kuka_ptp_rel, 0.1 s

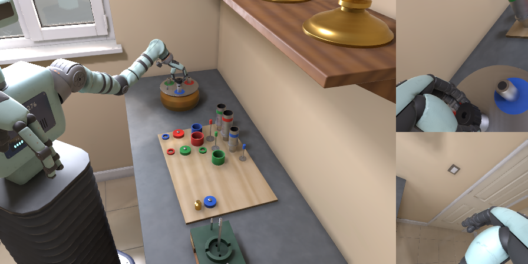R joints 124 67 -70 69 135 -121 72, 496 -261 632, 0 0 -100, 100 0 0, 81, tips 13 -10 103, 18 89 104, 3 90 105. L joints -1 51 78 63 70 -102 -10, 158 805 149, 0 1 -100, -85 -53 0, 27, tips 13 -20 104, 20 -60 105, 5 -60 105. Torso joints 353. Base. Camera 841 -446 920, -33 71 -62, 91 42 0

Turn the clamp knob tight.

L: PTP_REL {A1 0.88, A2 4.38, A3 -0.12, A4 -8.69, A5 3.70, A6 -2.38, A7 -8.77}
L: GRIP(12.8)
L: SET_thumb({thumb_x 0.6, thumb_y 3.4, thumb_z 1.1})
L: SET_index({index_x 0.1, index_y -1.7, index_z 0.0})
